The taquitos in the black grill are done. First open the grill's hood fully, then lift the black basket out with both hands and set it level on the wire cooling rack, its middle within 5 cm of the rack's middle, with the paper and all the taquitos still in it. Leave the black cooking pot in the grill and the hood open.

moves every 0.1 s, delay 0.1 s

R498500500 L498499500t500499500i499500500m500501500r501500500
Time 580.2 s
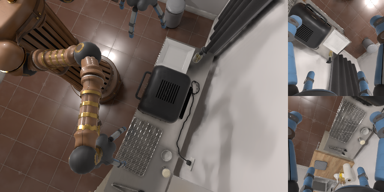C581 R456702224502600500572498431195t500390679i609500679m500609679r391500679e439666322 L497680375501600498411502546196t500610679i610500679m500390679r390500679e477659466

L498503499499498500500t500494500i494500500m500506500r506500500
L497508498498496500500t500488500i488500500m500512500r512500500
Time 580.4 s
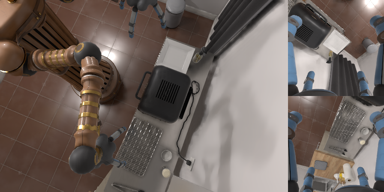C581 R456702224502600500572498431195t500390679i609500679m500609679r391500679e439666322 L497680375501600497411502545195t500608679i607500679m500393679r393500679e477660466

L497514497497493500500t500489500i488500500m500512500r512500500
L496521495495489500500t500492500i489500500m500511500r511500500
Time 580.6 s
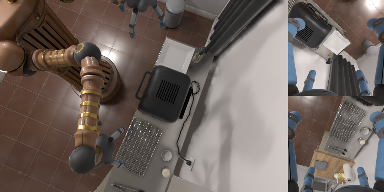C581 R456702224502600500572498431195t500390679i609500679m500609679r391500679e439666322 L497684374501600495408503540177t500598679i598500679m500402679r402500679e478661468

L496526494493486500500t500495500i489500500m500511500r511500500
L495529493492485501500t500495500i489500500m500511500r511500500
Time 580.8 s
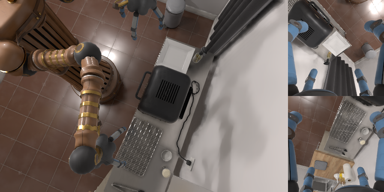C581 R456702224502600500572499431195t500390679i609500679m500609679r391500679e439666322 L497688373502600492406504533170t500595679i594500679m500406679r406500679e478663470

L495530493492485501500t500494500i489500500m500511500r511500500
L495530493492485501500t500492500i489500500m500511500r511500500
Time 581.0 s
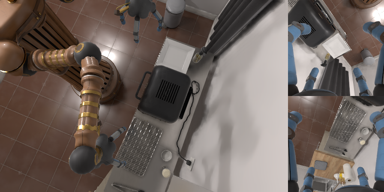C581 R456702224502600500572499431195t500390679i609500679m500609679r391500679e439666322 L496696371503599485402505518156t500591679i585500679m500415679r415500679e479668476

L495531493492484500500t500492500i489500500m500511500r511500500
L494531492492484500500t500491500i488500500m500512500r512500500
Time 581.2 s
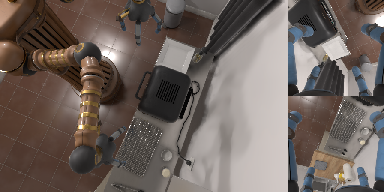C581 R456702224502600500572499431195t500390679i609500679m500609679r391500679e439666322 L495702369504598481401506508147t500587679i580500679m500420679r420500679e479670478

R498499500 L494530492491485501500t500491500i488500500m500512500r512500500
L495531493491485501500t500491500i490500500m500510500r510500500e500516515
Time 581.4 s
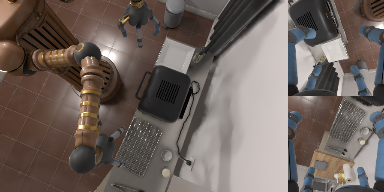C581 R456702224502600500572499431195t500390679i609500679m500609679r391500679e439666322 L494711367507596475400505492131t500580679i571500679m500429679r429500679e479675483

L495531493492485500500t500491500i495500500m500505500r505500500
L495530492492484500500t500491500i497500500m500503500r503500500
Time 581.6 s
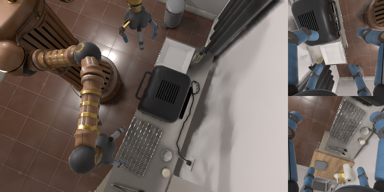C581 R456702225502600500572499431195t500390679i609500679m500609679r391500679e439666322 L494716366509595471402505483122t500575679i567500679m500433679r433500679e478676485

L494530492492484501500t500501500
L494531492492485501500t500492499i485500498m500515498r515500498
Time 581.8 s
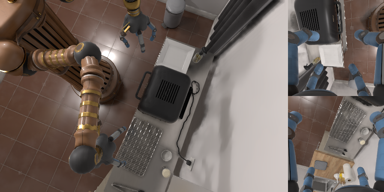C581 R456702225502600500572498431195t500390679i609500679m500609679r391500679e439666322 L493725363514593466405502468116t500570679i565500679m500435679r435500679e478680489

L495531492492485500500t500497500i499500500m500501500r501500500
L495531492492485500500t500495500
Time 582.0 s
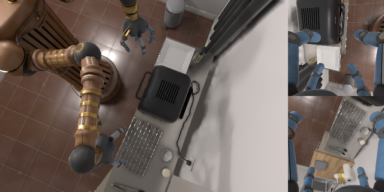C581 R456702225502600500572498431195t500390679i609500679m500609679r391500679e439666322 L492732361517591463410499457105t500567679i558500678m500442678r442500678e478682491

L494531492492484500500t500498500
L494531492492484500500
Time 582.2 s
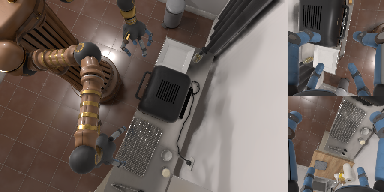C581 R456702225502600500572498431195t500390679i609500679m500609679r391500679e439666322 L492739359522589460416496446109t500566679i563500679m500437679r437500679e478685491

L495531492492485500500
L495531492492485500500i501500500m500499500r499500500
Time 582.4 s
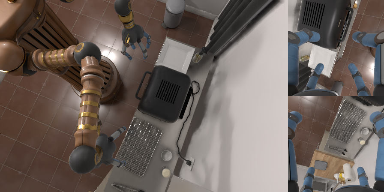C581 R456702225502600500572498431195t500390679i609500679m500609679r391500679e439666322 L491746358527586457423492437109t500565679i564500679m500436679r436500679e479687491

L495531491492484500500
L496531490492484500500
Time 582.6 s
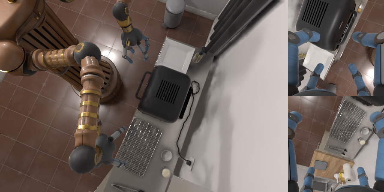C581 R456702225502600500572498431195t500390679i609500679m500609679r391500679e439666322 L490753356532584456432488428109t500565679i564500679m500436679r436500679e481691490

L497532489493484500500
L497532488493484500500
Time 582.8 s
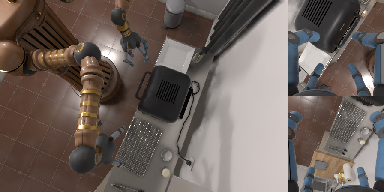C581 R456702225502600500572498431195t500390679i609500679m500609679r391500679e439666322 L490760353537582455441483421110t500565679i564500679m500436679r436500679e484696487

L498532488493484499500
L498532488493484499500
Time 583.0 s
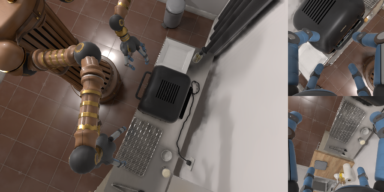C581 R456702225502600500572498431195t500390679i609500679m500609679r391500679e439666322 L490765351541580455449480417110t500565679i564500679m500436679r436500679e485700484

L498532488492484500500
L498532488492484500500
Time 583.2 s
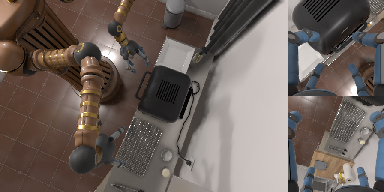C581 R456702224502600500572498431195t500390679i609500679m500609679r391500679e439666322 L490773349546577456459475412110t500565679i564500679m500436679r436500679e488708479

L497532489493484499500
L495532490493484499500
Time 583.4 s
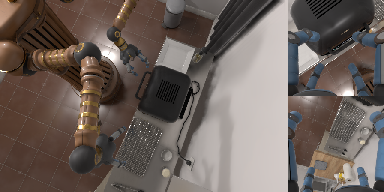C581 R456702225502600500572498431195t500390679i609500679m500609679r391500679e439666322 L490780346551575457470469410110t500565679i564500679m500436679r436500679e490717474

L494532492493484500500
L493531493493484500500
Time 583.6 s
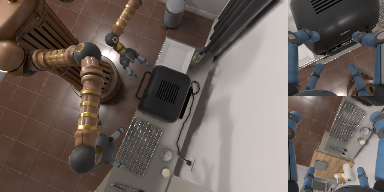C581 R456702224502600500572498431195t500390679i609500679m500609679r391500679e439666322 L489787344555573460482463409110t500565679i564500679m500436679r436500679e491727469

L492531495493484499500
L491531495493484499500e496537474
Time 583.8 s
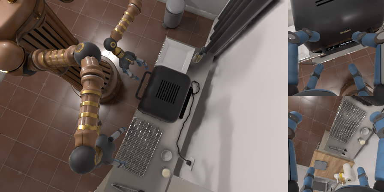C581 R456702224502600500572498431195t500390679i609500679m500609679r391500679e439666322 L488796343561570463496457410110t500565679i564500679m500436679r436500679e491741461

L491529496494485500500e499520472
L492525496495486500500e502508472
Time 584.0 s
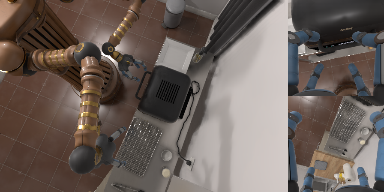C581 R456702224502600500572498431195t500390679i609500679m500609679r391500679e439666322 L486802342565569467507452412110t500565679i564500679m500436679r436500679e490746455

L493520497495489500500e501504477
L495514498497493500500e501501484
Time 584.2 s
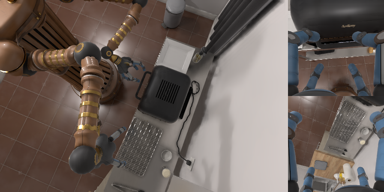C581 R456702224502600500572498431195t500390679i609500679m500609679r391500679e439666322 L485806341567568470513449415110t500565679i564500679m500436679r436500679e490747452

L497507500499496500500e501499490
L498502501
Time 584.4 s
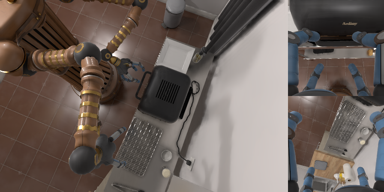C581 R456702224502600500572498431195t500390679i609500679m500609679r391500679e439666322 L485809341569567472517448416110t500565679i564500679m500436679r436500679e491747448

hold
L499500500500500500500
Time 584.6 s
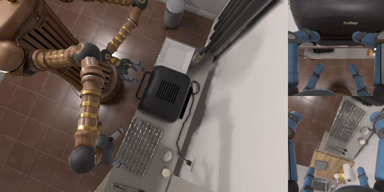C581 R456702224502600500572498431195t500390679i609500679m500609679r391500679e439666322 L485809341569567472517448417110t500565679i564500679m500436679r436500679e491747447

Li499500500m500501500r501500500
R499501501t500506500i494500500m500494500r506500500 L501502499t500495500i495500500m500505500r505500500e501497500
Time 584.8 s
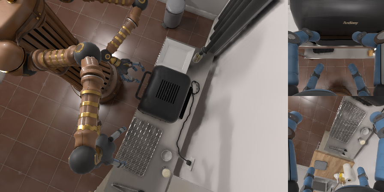C581 R456702224502600500572498431195t500390679i609500679m500609679r391500679e439666322 L485809341569567472518447417110t500565679i564500679m500436679r436500679e491747447

R500503502500500499500t500512500i489500500m500489500r511500500 L505505498e503492500
R501505503500501498500t500511500i489500500m500489500r511500500 L510510497t500495500i495500500m500505500r505500500e504486497
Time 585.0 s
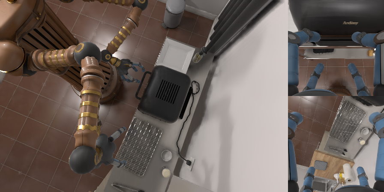C581 R456703224502600500572498431191t500394679i605500679m500605679r395500679e439666322 L485810340569567472517447417105t500562679i562500679m500438679r438500679e491747447

R501506504500501497500t500508500i489500500m500489500r511500500 L514514495t500495500i495500500m500505500r505500500e504487496
R501508505500501497500t500505500i489500500m500489500r511500500 L516516494500500501500t500495500i495500500m500505500r505500500
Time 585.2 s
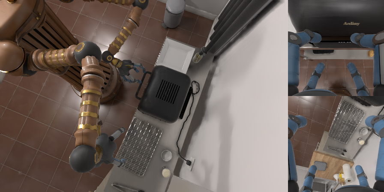C581 R457704225504600500571497430175t500403679i598500679m500598679r402500679e439667323 L488813339569567472517447417099t500559679i559500679m500441679r441500679e492744446

R502510506500502496500t500505500i489500500m500489500r511500500 L515516494t500495500i495500500m500505500r505500500
R503512508500502496500t500506500i489500500m500489500r511500500 L515515495t500495500i495500500m500505500r505500500
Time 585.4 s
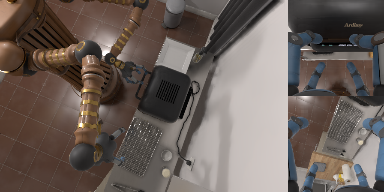C581 R458707226507600500571495429165t500406679i590500679m500590679r410500679e439667324 L492817338568568473518448417093t500556679i556500679m500444679r444500679e492743445

R503514509500502496500t500507500i489500500m500489500r511500500 L515515495500501501500t500495500i494500500m500506500r506500500
R503515509500502495500t500508500i489500500m500489500r511500500 L513514496t500495500i495500500m500505500r505500500
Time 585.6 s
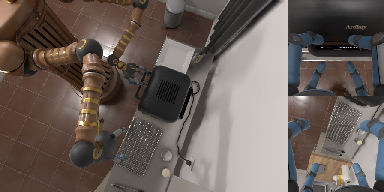C581 R459710228511599500569492428151t500411679i582500679m500582679r418500679e440669328 L497821336568568473518448416085t500552679i552500679m500448679r448500679e491744446

R504517509500502494500t500508500i489500500m500489500r511500500 L509510497t500495500i495500500m500505500r505500500
R504518509500502494500t500509500i489500500m500489500r511500500 L506505498t500496501i495500500m500505500r505500500
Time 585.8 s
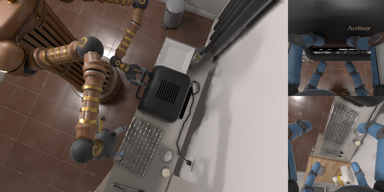C581 R460713230514599500568490427142t500415679i577500679m500577679r423500679e440669330 L498824336568568472518448416078t500547678i549499679m500450679r450500679e491745446

R505518510500502494500t500509500i489500500m500489500r511500500 Lt500497501i496501500m500505500r505500500
R506519509500502494500t500509500i488500500m500488500r512500500 Lt500498501i496501501m500505500r505500500
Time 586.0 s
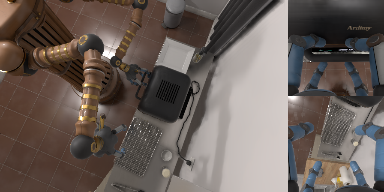C581 R461718232520598500566486426127t500422679i569500679m500569679r431500679e441671334 L498824335568568472517448417069t500542678i544499678m500454679r454500679e491746446

R506519509501503494500t500509500i488500500m500488500r512500500 Lt500497501i496501501m500505500r505500500
R506518509501503494500t500510500i488500500m500488500r512500500 Lt500498501i497501501m500505500r505500500
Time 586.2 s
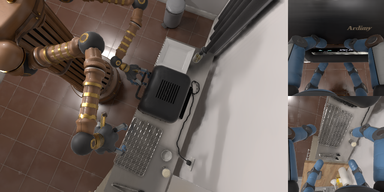C581 R463722234524597500564484425117t500427679i563500679m500563679r437500679e441672336 L499824335568568472517448417064t500540678i542499678m500456679r456500679e491746446

R505518510500502494500t500512500i487500500m500487500r513500500 Lt500498502i496501501m500505500r505500500
R504518510500502494500t500512500i487500500m500487500r513500500 Lt500498502i496501501m500506500r506500500
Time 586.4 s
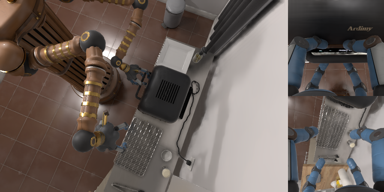C581 R465726236528596500562482423103t500433679i556500679m500556679r444500679e442673338 L499824335568568472517448416058t500537678i539499678m500459679r459500679e491746446

R504518510500503494500t500513500i487500500m500487500r513500500 Lt500498501i496501500m500506500r506500500
R505518510500503494500t500513499i487500499m500487499r513500499 L502496499t500496501i495501500m500506500r506500500
